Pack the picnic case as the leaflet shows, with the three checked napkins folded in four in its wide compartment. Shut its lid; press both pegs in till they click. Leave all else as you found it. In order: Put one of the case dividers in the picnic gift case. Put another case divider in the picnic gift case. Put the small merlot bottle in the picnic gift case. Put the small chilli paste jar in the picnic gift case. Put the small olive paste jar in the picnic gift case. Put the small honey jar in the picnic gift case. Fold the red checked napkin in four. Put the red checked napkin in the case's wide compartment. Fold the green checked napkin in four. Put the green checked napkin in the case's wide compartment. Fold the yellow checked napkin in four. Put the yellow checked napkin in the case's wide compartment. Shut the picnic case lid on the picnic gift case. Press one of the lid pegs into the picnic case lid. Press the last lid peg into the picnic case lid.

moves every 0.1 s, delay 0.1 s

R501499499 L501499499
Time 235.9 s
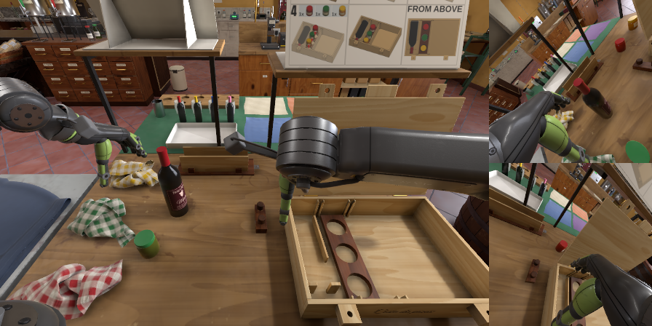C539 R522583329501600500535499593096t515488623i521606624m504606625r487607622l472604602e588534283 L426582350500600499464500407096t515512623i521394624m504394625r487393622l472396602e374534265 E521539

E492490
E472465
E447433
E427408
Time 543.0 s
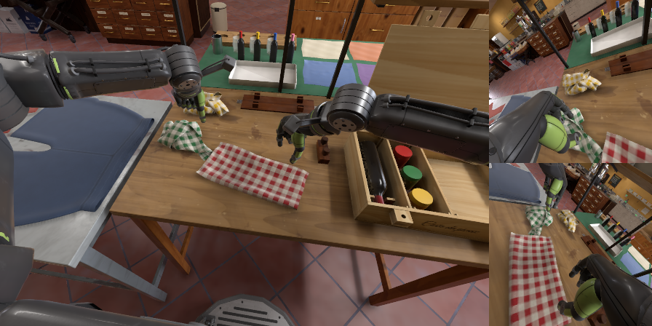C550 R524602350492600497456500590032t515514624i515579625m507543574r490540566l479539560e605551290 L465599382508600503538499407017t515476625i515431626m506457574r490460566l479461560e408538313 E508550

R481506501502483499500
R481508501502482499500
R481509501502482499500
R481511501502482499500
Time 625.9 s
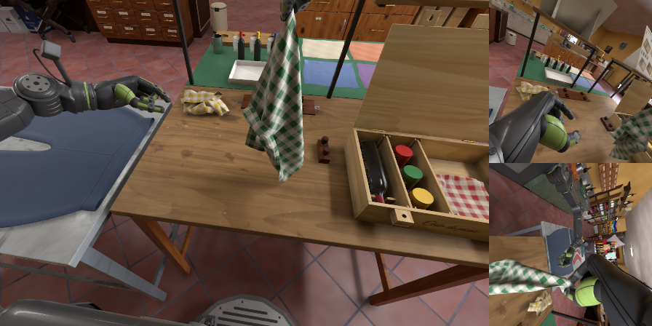C550 R514523348476582552409499459000t513540624i517550625m507545563r490543556l478542551e591528296 L448576362590542486485499401013t515473624i515434625m506457575r490460566l478461560e372556274 E508550

hold
hold
hold
L504495501500501499500t500498500
L508492504500502499500t500493499i500504499m500500498r500500499l500500499e503497508
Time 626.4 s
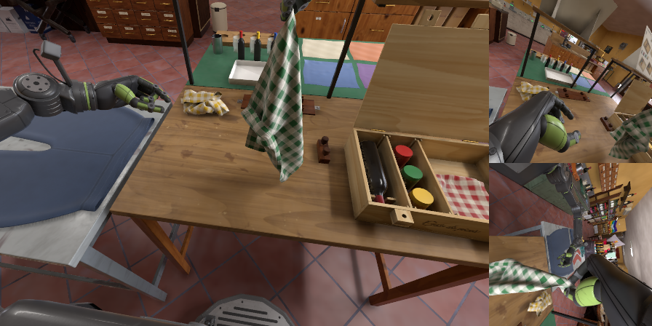C550 R514523348476582552409499459000t513540624i517550625m507545563r490543556l478542551e591528296 L449576362590542486485499401013t515473624i515434625m506457575r490460566l478461560e372556274 E508550

L513487507500504499500t500499500i500499500m500500499r500500501l501500500
L517483509500505498500i500500501m499500500r500500501
L519483509499506498500i500499501m500500501
L519483508499506498500
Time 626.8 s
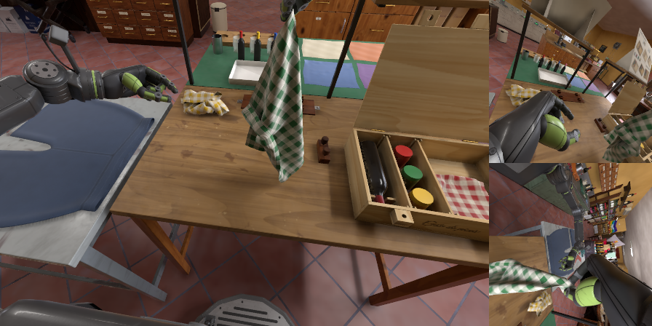C550 R514523348476582552409499459000t513540624i517550625m507545563r490543556l478542551e591528296 L454571366590540480479499402011t515471624i515434626m506457574r490460566l479461560e375555280 E508550

L520483507500506498500
L522483506500507498500
L523485505499508498500
L524486503499508497500
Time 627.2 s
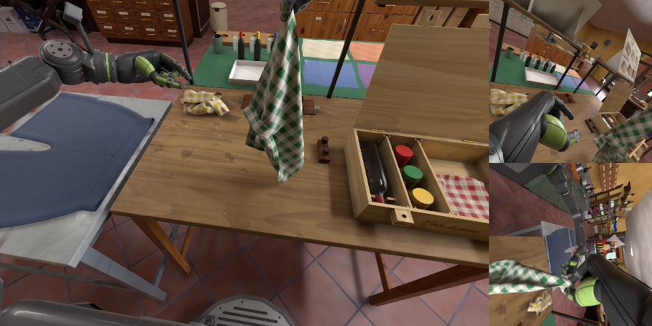C550 R514523348476582552409499459000t513540624i517550625m507545563r490543556l478542551e591528296 L463564369588537470469499405011t515472624i515435626m506457574r490460567l479461560e381555290 E508550

L524487502499508497500e518505521
L524489500499508498500e519508520
L526492498499509497500e520510519
L526494498499509497500e522511519
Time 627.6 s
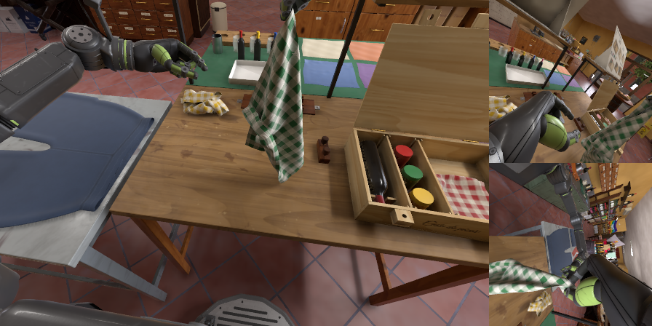C550 R514523348476582552409499459000t513540624i517550625m507545563r490543556l478542551e590528296 L473559369585533459457498410011t515472624i515435626m506457574r490460567l479461560e388557299 E508550

L527497497499509497500e524512520
L527498494499509497500
L524502489499508498500
L521504485499506499500
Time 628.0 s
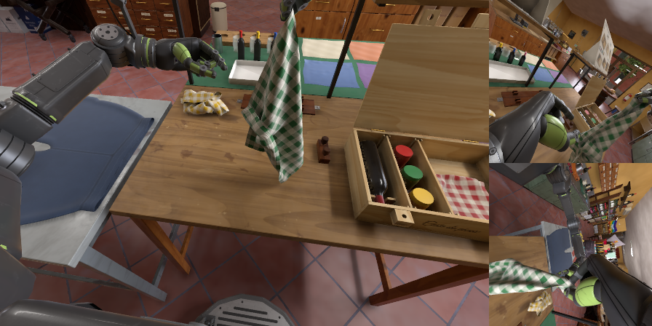C550 R514523348476582552409499459000t513540624i517550625m507545563r490543556l478542551e590528296 L484558367580528447445499417011t515472624i515435626m506457574r490460567l479461560e397561306 E508550

L520506483499506499500
L519507482500506499500e508515502
L519507482500504499500
L519506483
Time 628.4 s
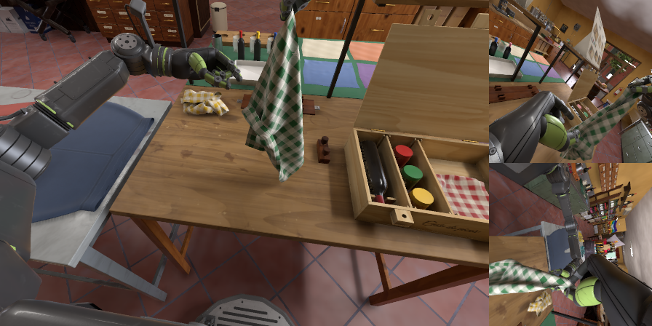C550 R514523348476582552409499459000t513540624i517550625m507545563r490543556l478542551e590528296 L492561360575526440438499422011t515472624i515435626m506457574r490460567l479461560e400565308 E508550

L514504488500501500500
L509502492
L505500495
hold
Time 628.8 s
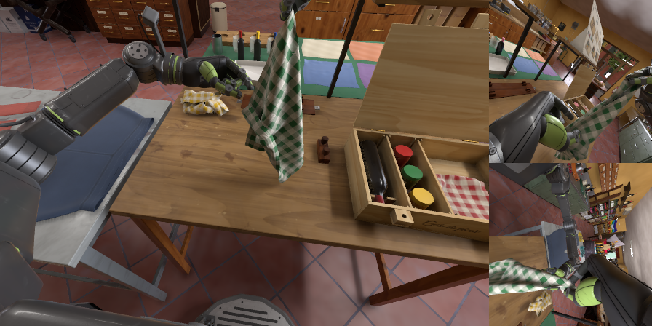C550 R514523348476582552409499459000t513540624i517550625m507545563r490543556l478542551e590528296 L498563356575526439436499423011t515472624i515435626m506457574r490460567l479461560e401568308 E508550

hold
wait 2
L502499499
L504499499
L507500499
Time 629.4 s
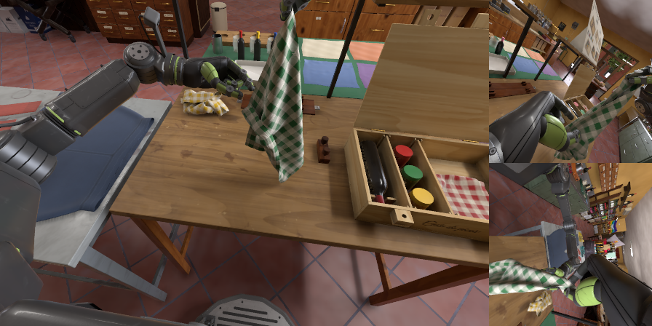C550 R514523348476582552409499459000t513540624i517550625m507545563r490543556l478542551e590528296 L498563356575526439437499423011t515472624i515435626m506457574r490460567l479461560e401568308 E508550

L508501498
L509501497
L509501495
L508501494
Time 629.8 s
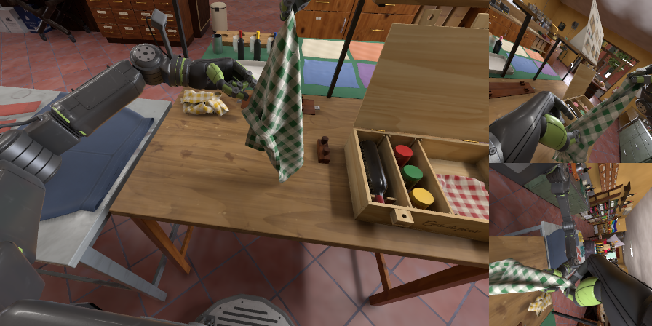C550 R514523348476582552409499459000t513540624i517550625m507545563r490543556l478542551e590528296 L501564355575526439437499423011t515472624i515435626m506457574r490460567l479461560e402568309 E508550

L506501493
L504501494
L503500496
hold
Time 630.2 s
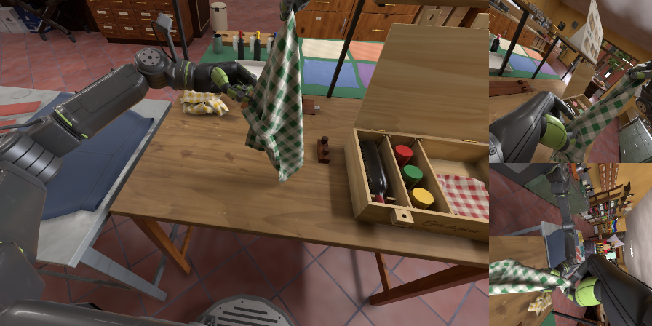C550 R514523348476582552409499459000t513540624i517550625m507545563r490543556l478542551e590528296 L504565353575526439437499423011t515472624i515435626m506457574r490460567l479461560e403569308 E508550

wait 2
Lt500494500i500506500
hold
Li500506500
Lt500495500i501506500
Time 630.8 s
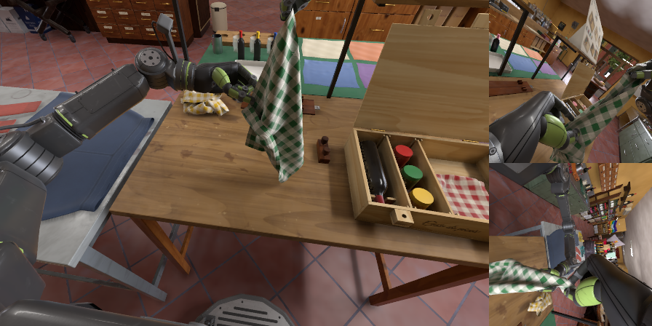C550 R514523348476582552409499459000t513540624i517550625m507545563r490543556l478542551e590528296 L504565353575526439437499423005t515468625i515439626m506457574r490460567l479461560e403569308 E508550

Lt500496500i501506500
Lt500495500i501507500
Lt500495500i501506499
Lt500495500
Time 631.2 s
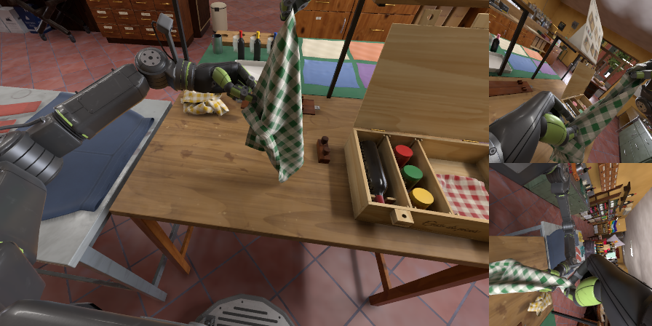C550 R514523348476582552409499459000t513540624i517550625m507545563r490543556l478542551e590528296 L504565353575526439437499423000t515463625i516446626m506457574r490460567l479461560e403569308 E508550

Lt500494500i501506499
Lt500493499
Lt500493499
Lt500494497r500500499
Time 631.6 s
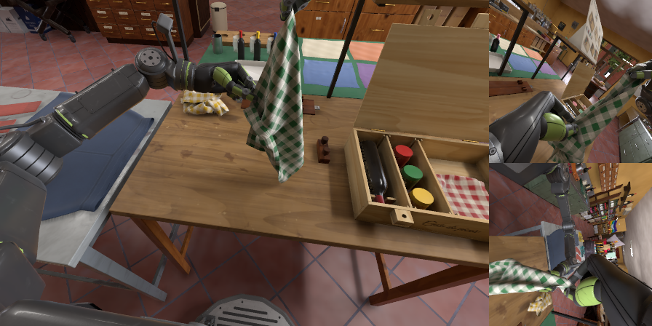C550 R514523348476582552409499459000t513540624i517550625m507545563r490543556l478542551e590528296 L504565353575526439437499423000t515461626i517447626m506457574r490460567l479461560e403569308 E508550

Lt500488495i501511496m500500498r500500498l500500498
Lt501483494i502517494m500500497r500500497
Lt502480493i503516493m500500497r500500497l500500497
Lt501479493i503516493m500500497r500500497
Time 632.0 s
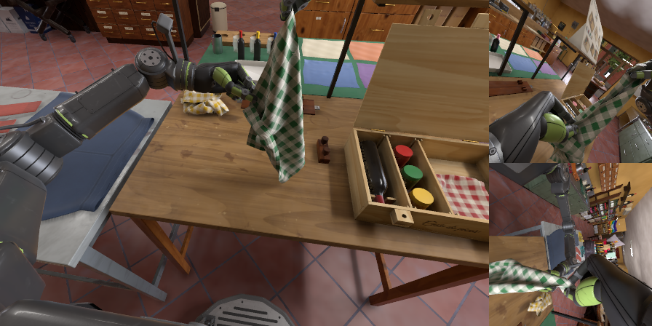C550 R514523348476582552409499459000t513540624i517550625m507545563r490543556l478542551e590528296 L504565353575526439437499423000t515462626i517449625m506456573r490460565l479461558e403569308 E508550

Lm500500497r500500497l501500497
Lm500500497r500500497
Lm500500497r500500497l501499498
Lm500500497r500500497l500500498
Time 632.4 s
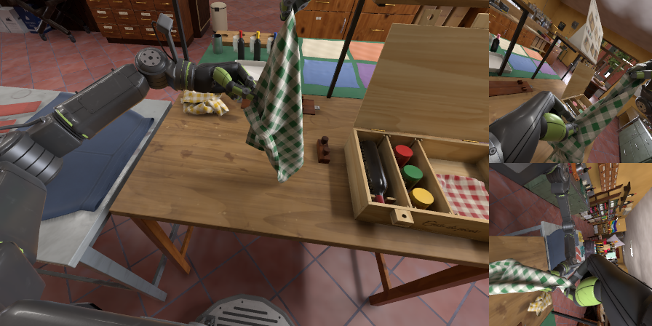C550 R514523348476582552409499459000t513540624i517550625m507545563r490543556l478542551e590528296 L504565353575526439437499423000t516460625i518446626m506456569r490460561l479461555e403569308 E508550

Lm500500497l500500498
Lm500500497r500499498l500500498
hold
R501499499500501500500 L500499499m500499498r499499499l500499499
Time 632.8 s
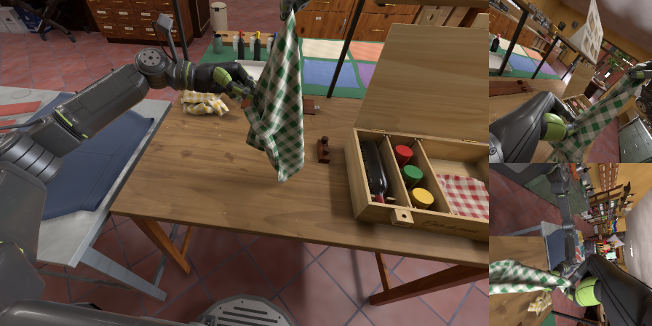C550 R514523348476582552409499459000t513540624i517550625m507545563r490543556l478542551e590528296 L504565353575526439437499423000t516460625i518446626m506456565r491460558l479460553e403569308 E508550

R501499499499503500500 L498498499501499501500r499499499
R502499499498507500500 L496497499501498502500m500499499l500499499
R502500498496511499500 L495496499502497504500r500499499l500499499
R503501498495514499500e504492495 L493495499503496505500r500499499
